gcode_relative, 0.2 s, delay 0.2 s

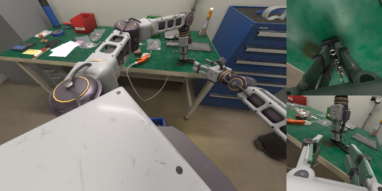R 652 279 97, 33 91 -24, 94 -34 -1, 64. L 739 457 36, 13 -23 -97, 87 49 0, 15. Camera 73 64 465, 37 50 -78, 80 -60 0

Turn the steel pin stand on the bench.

T2 G91 G1 X-5.8 Y-6.9 Z1.2 A0.0 B0.3 C-10.7 S8.0
